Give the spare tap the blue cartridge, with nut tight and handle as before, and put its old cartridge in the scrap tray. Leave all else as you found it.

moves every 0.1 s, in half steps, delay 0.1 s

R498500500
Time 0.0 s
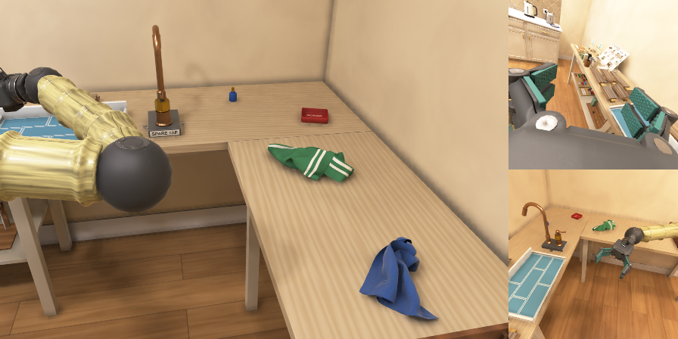C531 R330601498405520523522494597112e459588390

B502500497
B507500489
B514500479
R502500502 B522499468
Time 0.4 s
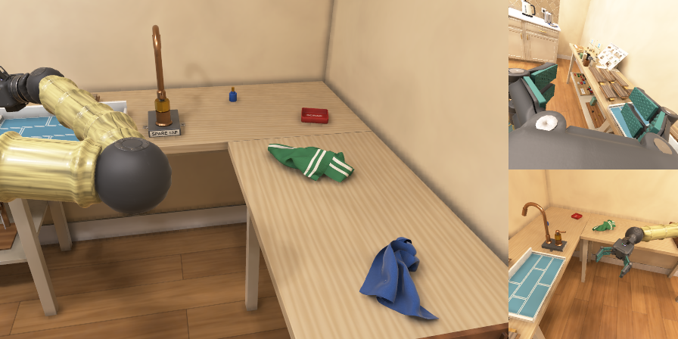C531 R334601499405520526525494597112e460588387

B529499458
R502500500 B534499451
B539498443
B545497434
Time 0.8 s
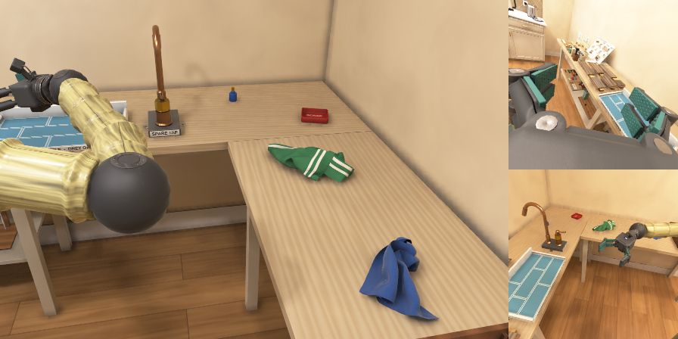C531 R350601503409520537537494593112e461588378

B549497429
B551497426
R500500500 B554496423
B554496422
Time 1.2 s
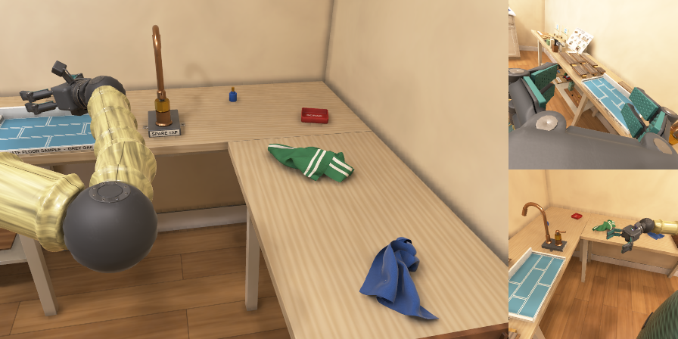C531 R383601504421520559559494581112e459589353

B554496423
B553496424
B551496427
B547497432
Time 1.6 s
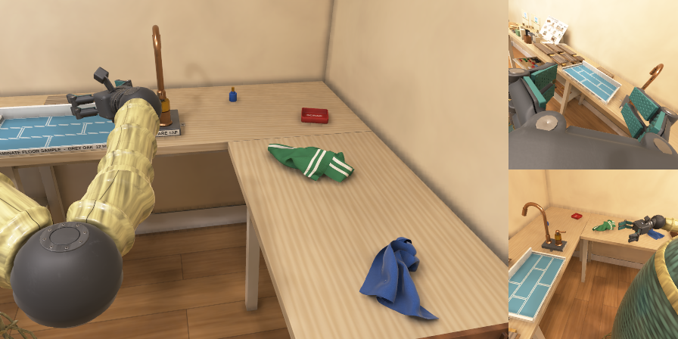C531 R414601497437520575576494565112e452589334

B544497437
B540497443
R498500502 B534498452
B527498463
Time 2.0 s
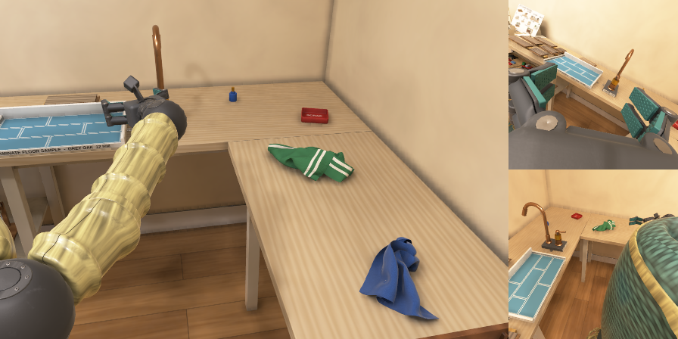C531 R434601489450520584585494552112e446589322

R496498502 B520499471
R496498502 B513499482
B506499491
B504499503
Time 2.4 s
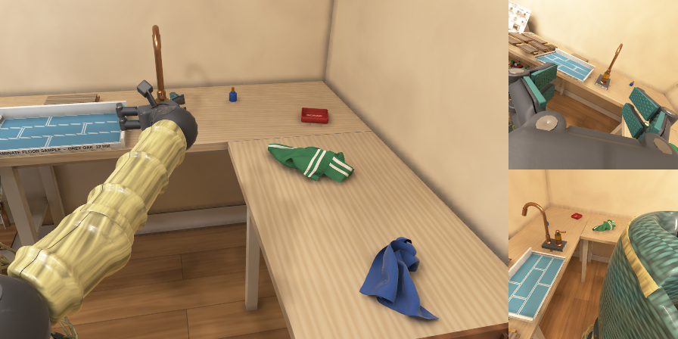C531 R443601485457520588589494545112e442588317

R496498502 B508499518
B514499534
R503504510 B520500551
B525501564
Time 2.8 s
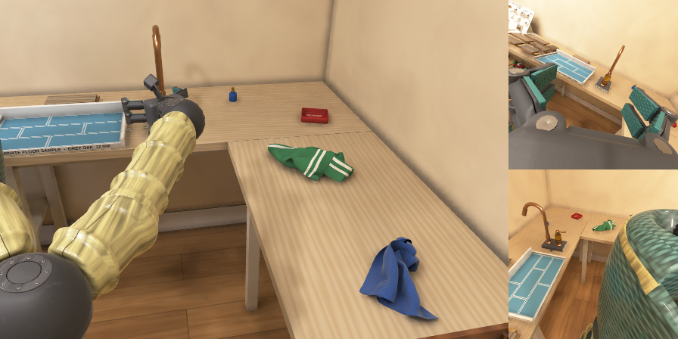C531 R443601496451520585586494551112e450588325

R500500506 B528501570
B529501573
R496498504 B528501572
B526501568
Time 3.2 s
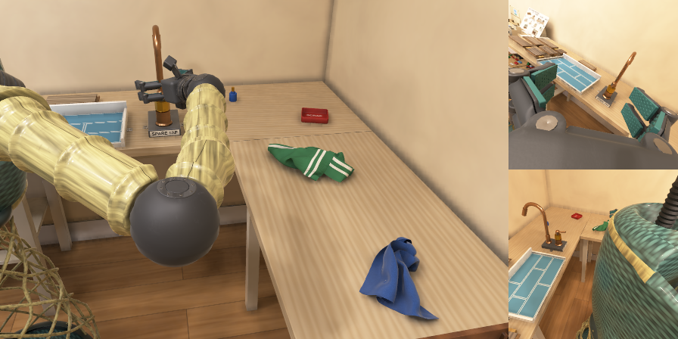C531 R440601530435520574574494567112e480587362

B522501558
R498500498 B517501543
B510500526
R498498496
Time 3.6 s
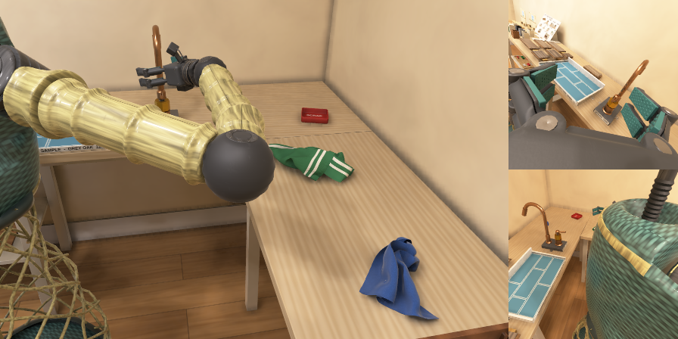C531 R433601554425520563564495577112e499587397

R499496492
hold
hold
hold
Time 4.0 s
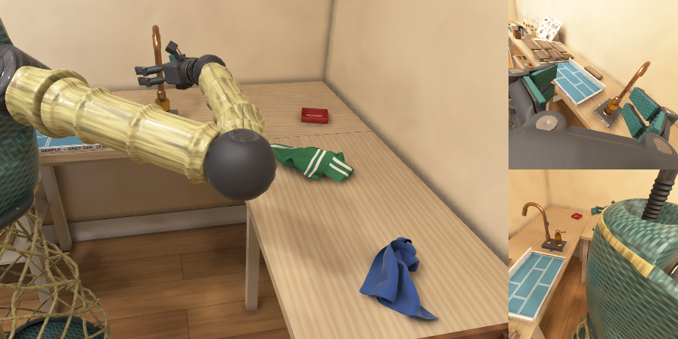C531 R432601554425520563563494577112e500588400

R498500502
hold
hold
hold
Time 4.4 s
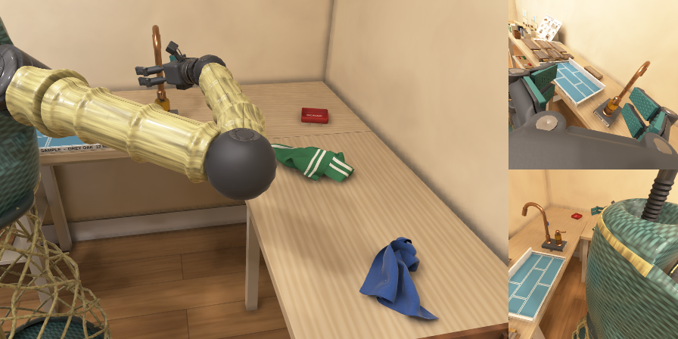C531 R433601554425520563563494577112e500588400

R495504518492504497496
R491508537485508493488
R487514557477512488500
R484518569473516488489
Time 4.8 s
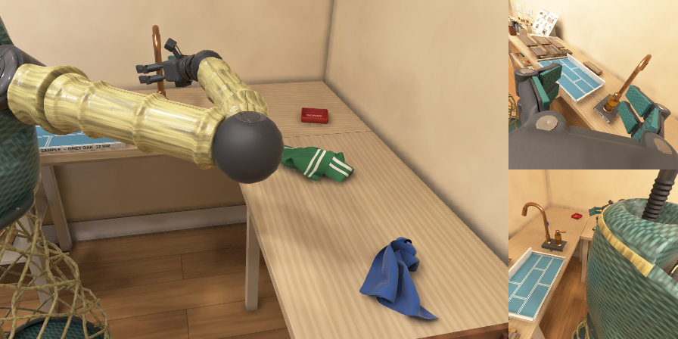C531 R431603561429530564567499574100e504578409

R484516567475518488500
R487514561477518488500e517398588
R489512557479518488491
R490512551483516491500e497384586
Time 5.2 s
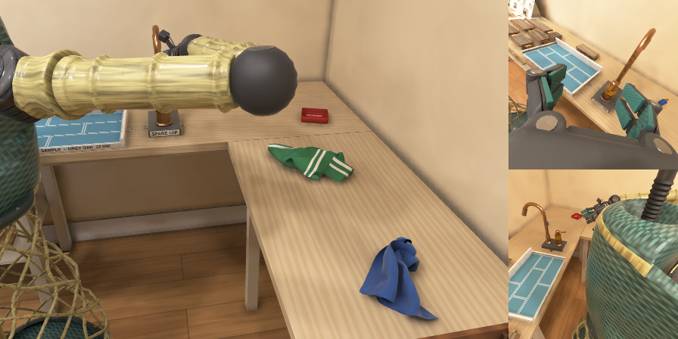C531 R429606573439545566575505566089e508561423

R490510545485516491500e487386579
R491510541487514491500e477380580
R493508540489514491500
R493508540489514493490
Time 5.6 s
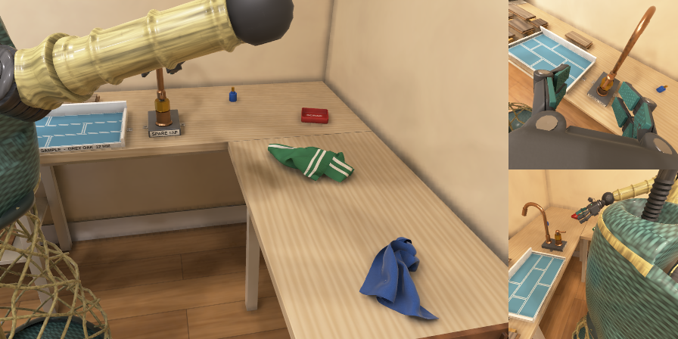C531 R427608583450556566582507557083e506536442

R491508537489514493500e440372589
R493508536489514493500e426372592
R493506536491514491500e416376593
R493508536491514491500
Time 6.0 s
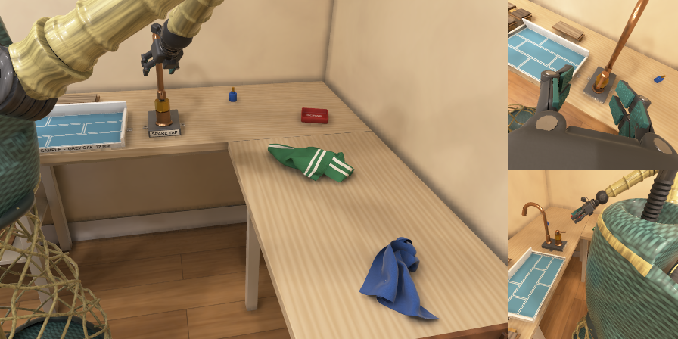C531 R425610592461564566589507546073e489503466

R491508535491514493492
R493512540491516491500
R492516546491516491500e389420607
R490518547491516491500e397442600
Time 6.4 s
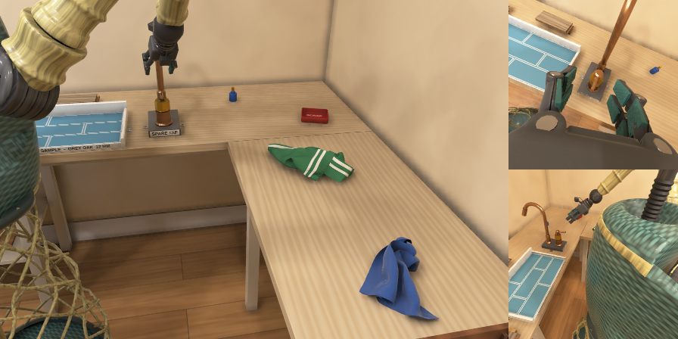C531 R424613601472571565593505535065e467484487

R490524549491518491496e399456600
R489538555493518491500e400476612
R487552559495516492500e416498615
R488556551497510494500e452518594
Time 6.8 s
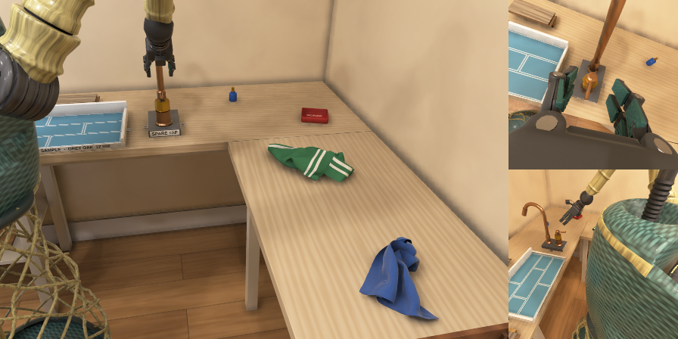C531 R421621613484576563597501523061e447479511

R491552535498506498500e484530569
R496538520e502528542
R499522510e508520523
R498508506e509510507
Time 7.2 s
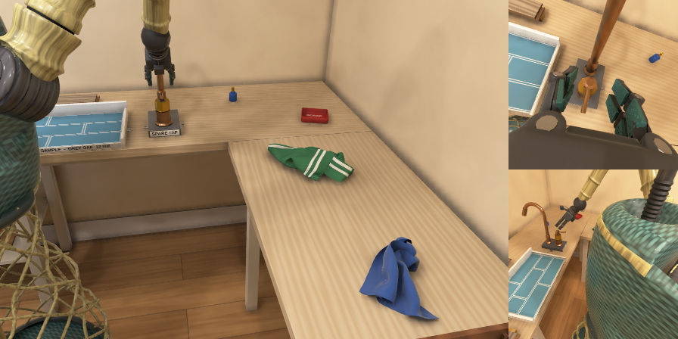C531 R420629619487577563598500520061e445483520

R498504502e510506501
Re508504499
hold
hold
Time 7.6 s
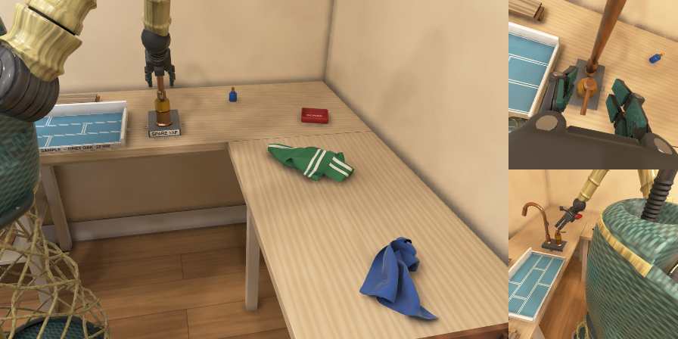C531 R420630619487576563598500521061e447485521

hold
hold
R493514511e509516515
R488532525e513532531
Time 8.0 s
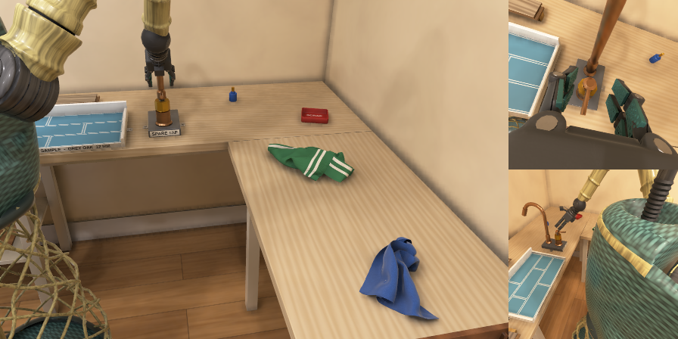C531 R420630619487576563598500521061e447485521

R487548531498498500500
R491554531
R492544521
R495528514
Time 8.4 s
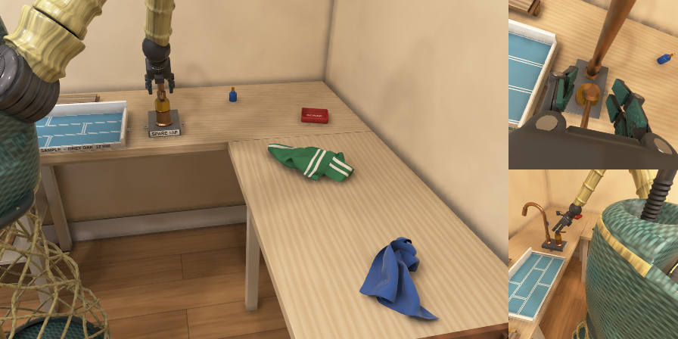C531 R417642626486577562598500521061e450495532

R498512506
hold
hold
R500498500502500500460
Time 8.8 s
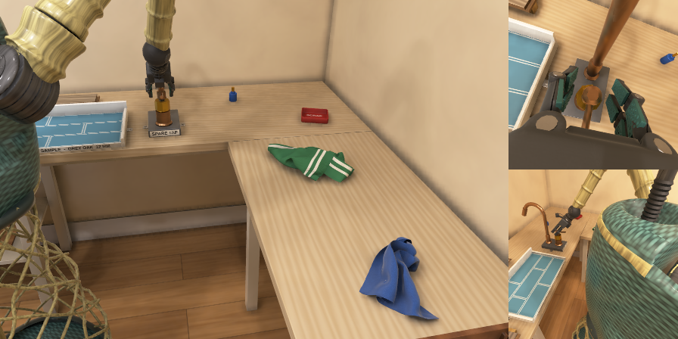C531 R417643627486577562598500521061e450497534

R500500500500500500460
R500500500500500500460
R498500500500500500465
hold
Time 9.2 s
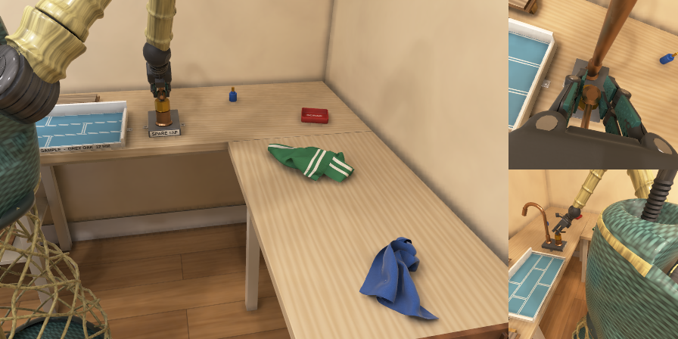C531 R417643627486577563598500521031e450497533

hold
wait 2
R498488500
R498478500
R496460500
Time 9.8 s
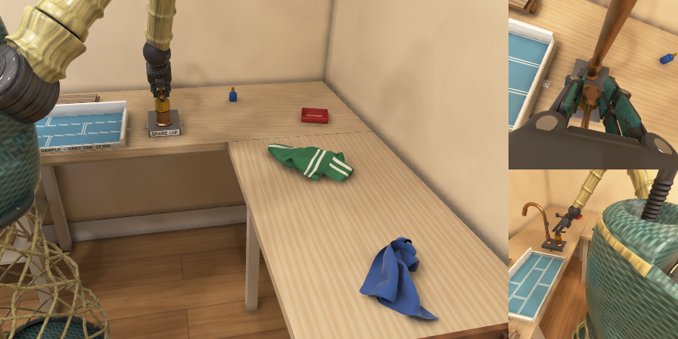C531 R417643627486577562598500521030e450496533

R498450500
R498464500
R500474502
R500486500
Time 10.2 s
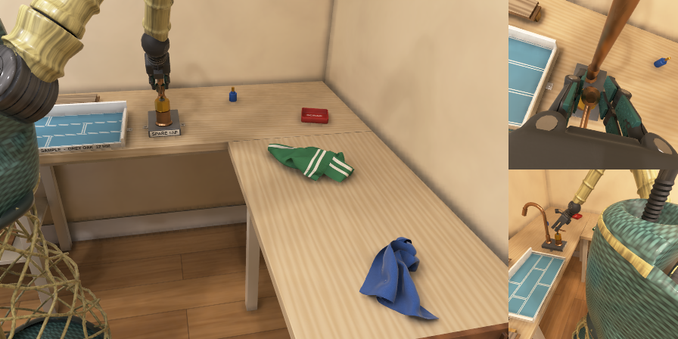C531 R417634627486577563598500521032e448490528

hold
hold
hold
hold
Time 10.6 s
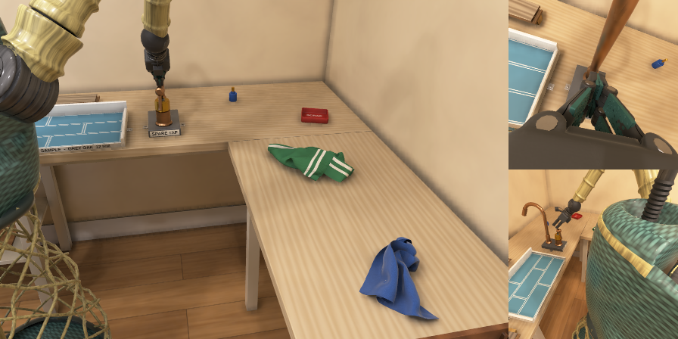C531 R417633627486577563598500521000e448490527

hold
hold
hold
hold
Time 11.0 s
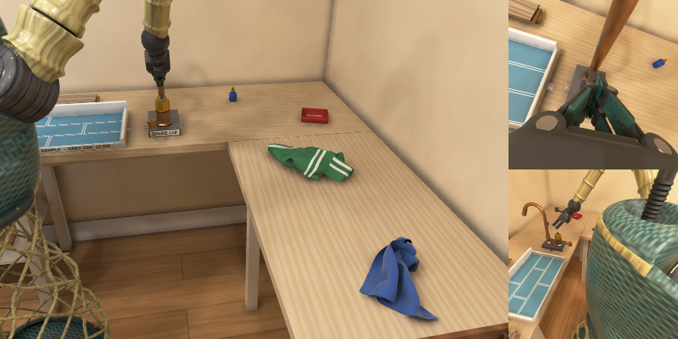C531 R417633627486577563598500521000e448490527

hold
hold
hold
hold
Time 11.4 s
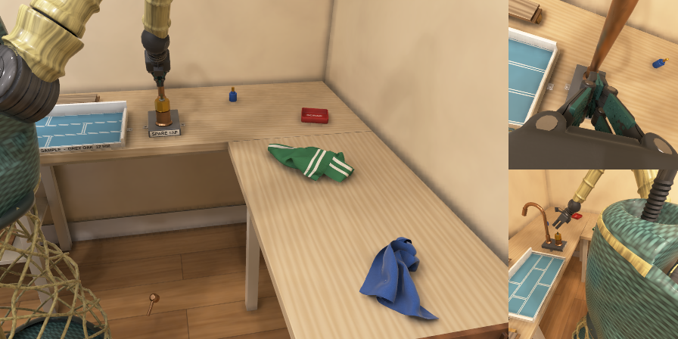C531 R417633627486577563598500521000e448490527

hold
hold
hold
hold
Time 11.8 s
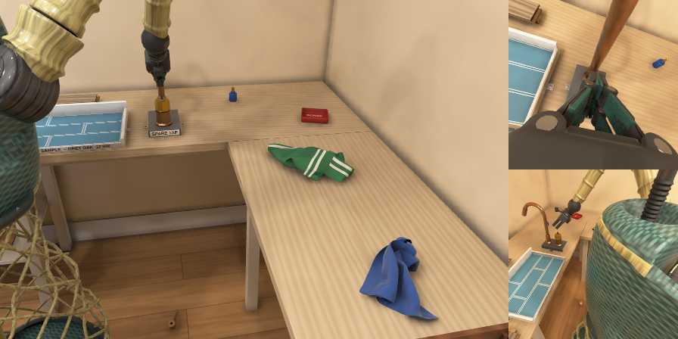C531 R417633627486577563598500521000e448490527

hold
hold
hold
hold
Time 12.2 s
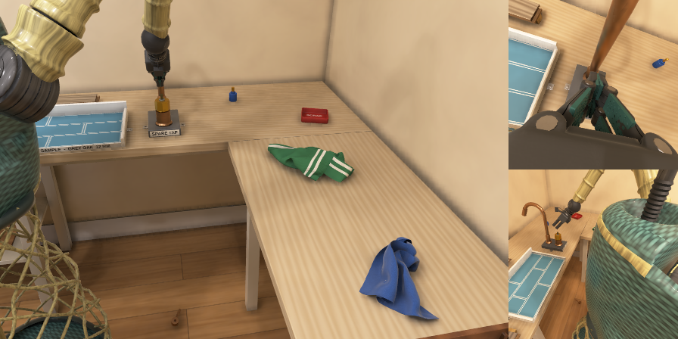C531 R417633627486577563598500521000e448490527

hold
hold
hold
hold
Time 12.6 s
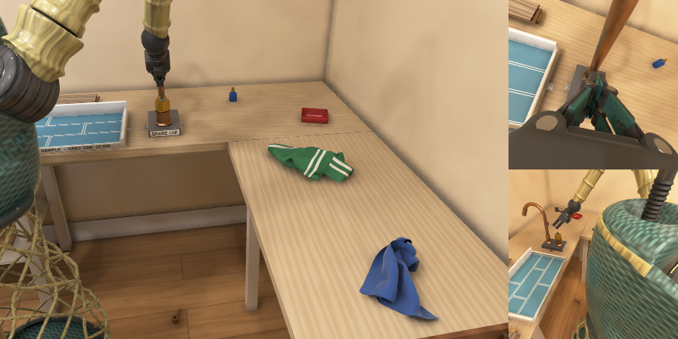C531 R417633627486577563598500521000e448490527

B496500500
B487500500
B476500499
B465500497
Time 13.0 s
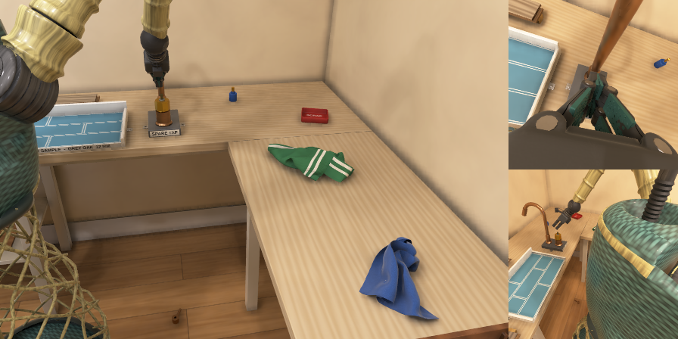C531 R415634625485577562598501522000e445490524

B454500496
B447501497
B441501498
B436501500
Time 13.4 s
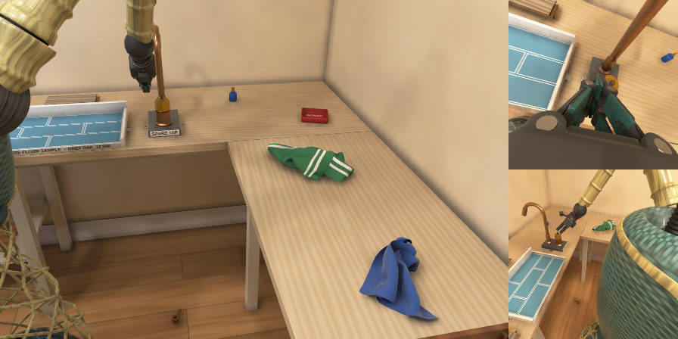C531 R407633609486577562598500522000e438490509

B435500501
B435500501
B438501500
B443501500
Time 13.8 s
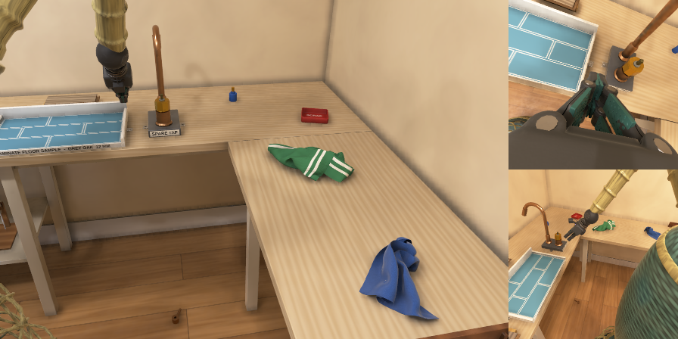C531 R393633584486577563598500522000e425490484

B450500502
B459500502
B469500500
B480500500
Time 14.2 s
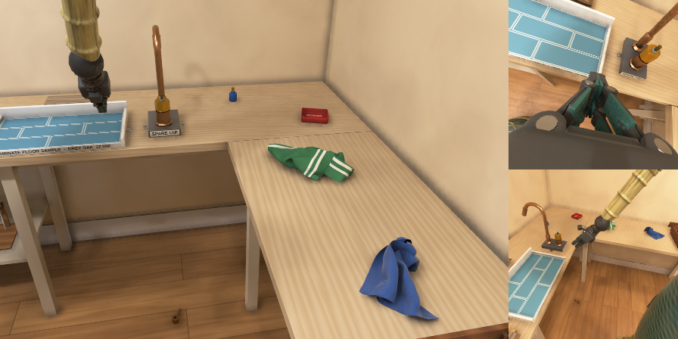C531 R383633562486577563598500522000e413490462

hold
hold
hold
hold
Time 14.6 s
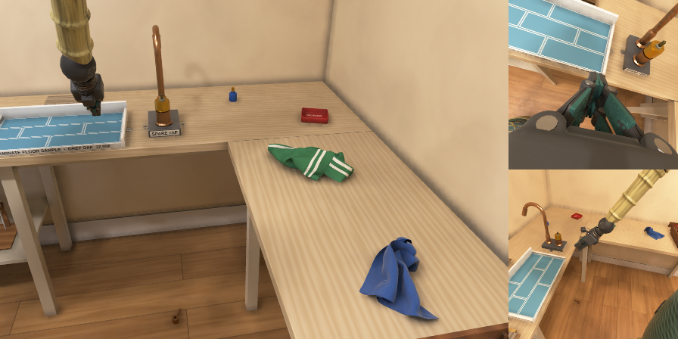C531 R382633559486577563598500522000e412490460

hold
hold
hold
hold
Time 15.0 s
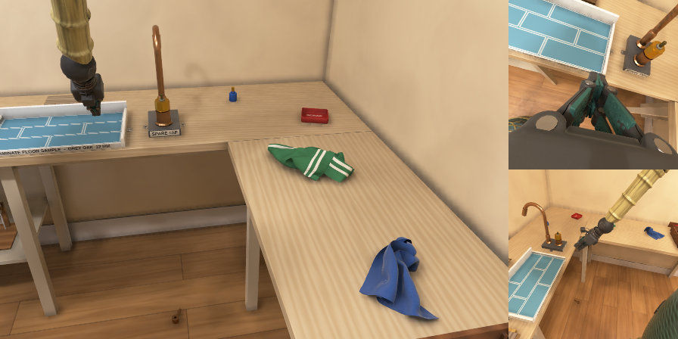C531 R381633559486577563598500522000e412490460

hold
hold
hold
R500504500
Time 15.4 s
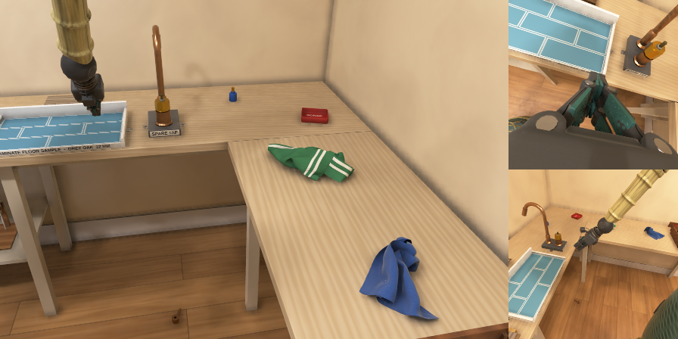C531 R381633560486577563598500522000e412490460

R500510500e500510500
R500516500e498516498
R498520500e498522498
R498526500e500528500
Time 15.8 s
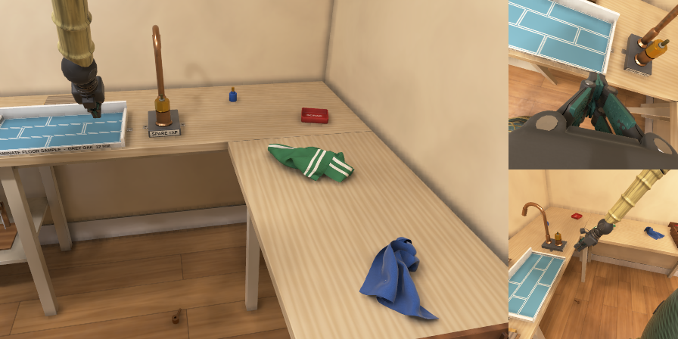C531 R381636560486577563598500522000e412493460

R500534500e500536500
R500542500e500542500
R500546500e502546502
R500550500e504548504
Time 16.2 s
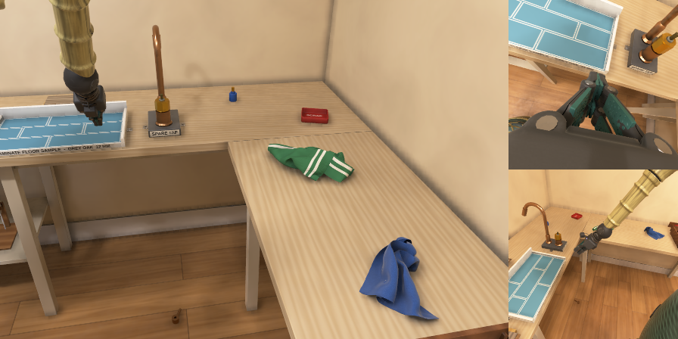C531 R381643560486577563598500522000e412499460

R500548500e504546504
R498542500e500542502
R498540500e500542502
R500538500e500538500
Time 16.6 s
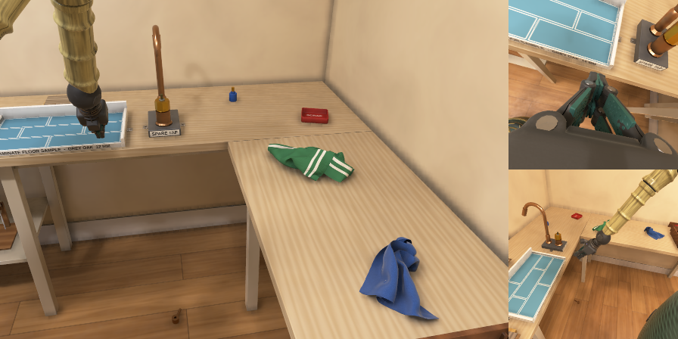C531 R381654560486577562598500522000e413509461

R500538500e500540500
R500540500e500540500
R498540500e500540500
R500536500e498538498
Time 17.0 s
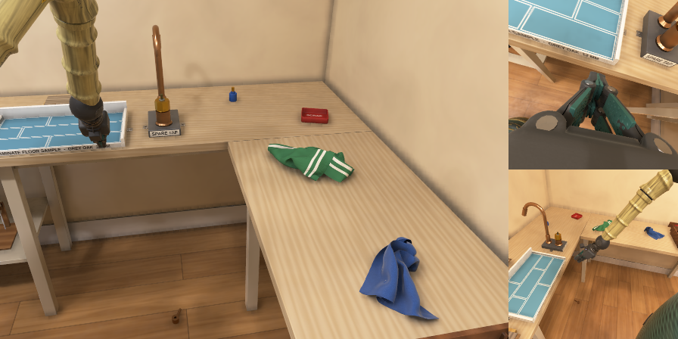C531 R381663560486577563598500522000e413518461

R500538500e498540498
R500544500e500544500
R498546500e502544502
R498538500e500540500
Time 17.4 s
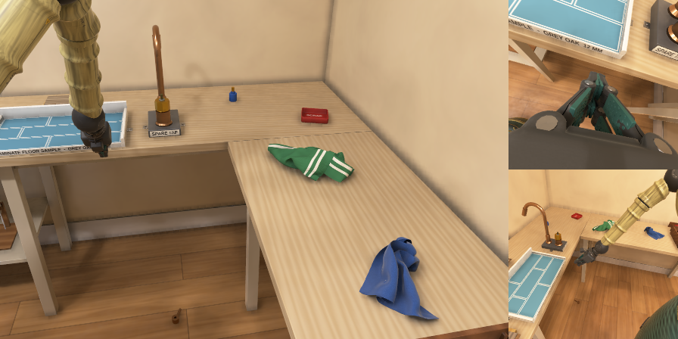C531 R381673560486577563598500522000e413530461

R500534500e498536498
R500540500e500540500
R500544500e500544500
R500544500e500544500
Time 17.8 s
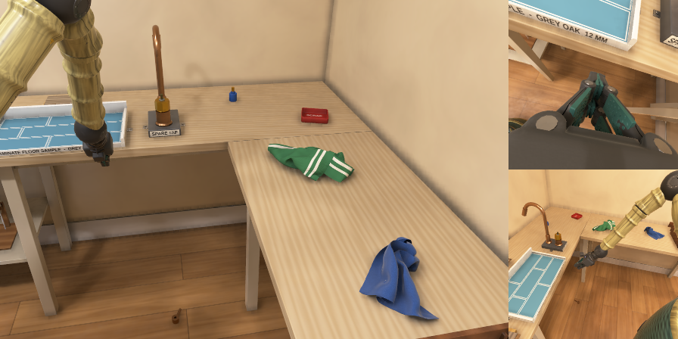C531 R381682560486577563598500522000e413539461

R498540500e500542500
R498540500e500540500
R500538500e500540500
R500538500e500538500
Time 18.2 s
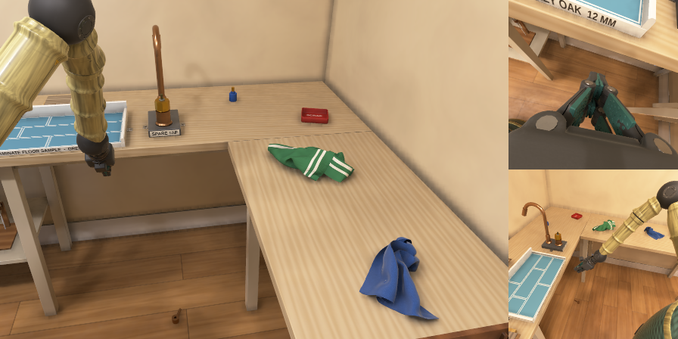C531 R381690560486577563598500522000e413545461

R500538500e500538500
R500538500e500538500
R500538500e500538498
R498540500e500540500
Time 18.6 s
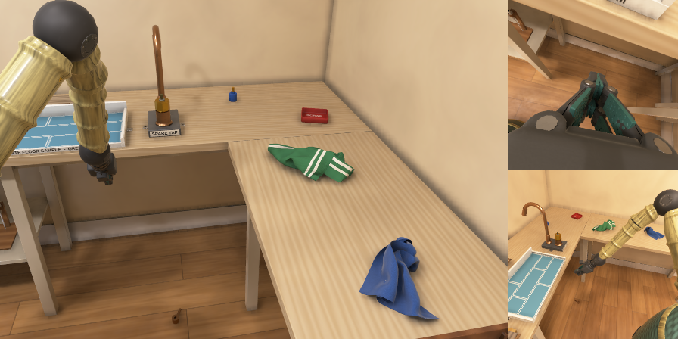C531 R381699560486577563598500522000e413556461

R498542500e500542500
R500542500e500542500
R500540500e500542500
R500538500e500540500
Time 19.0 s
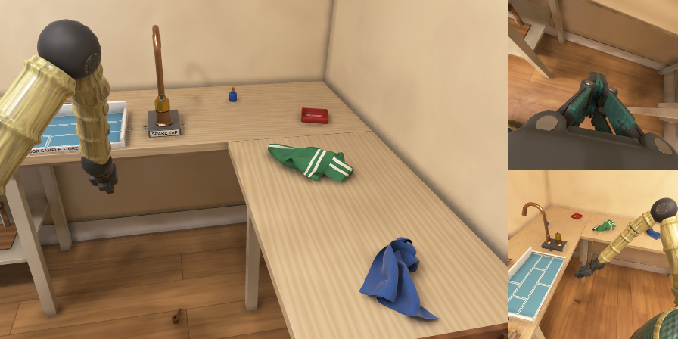C531 R381707560486577562598500522000e413563461

R500540500e500540500
R500540500e500540500
R498540500e500540500
R498538500e500540500
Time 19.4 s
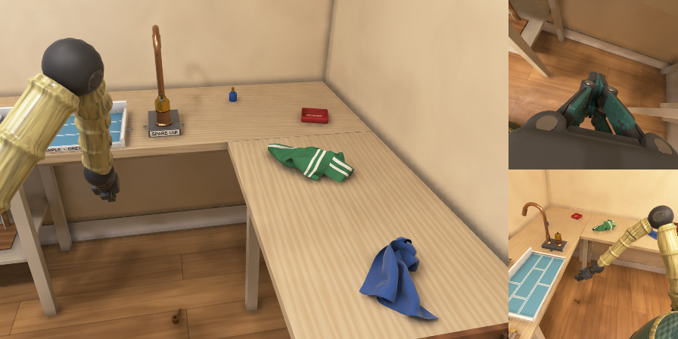C531 R381717560486577563598500522000e413574461

R500538500e500538500
R500538500e500538500
R500538500e498538500
R500536500e498538498
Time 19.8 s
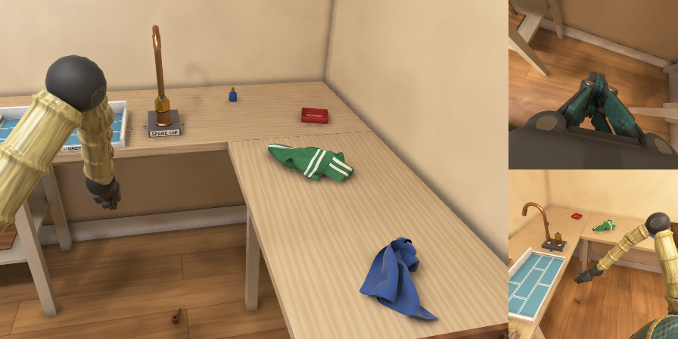C531 R381725560486577563598500522000e413582461

R500532500e499534494
R498526500e497530494
R498520500e496522496
R500512500e498514500
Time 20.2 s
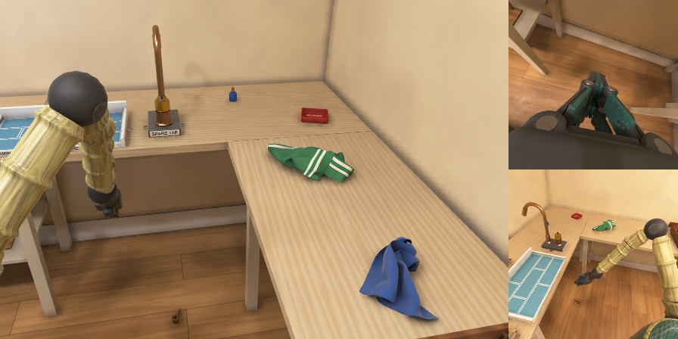C531 R381732560486577563598500522000e412589460

R500508500e502508502
hold
hold
hold
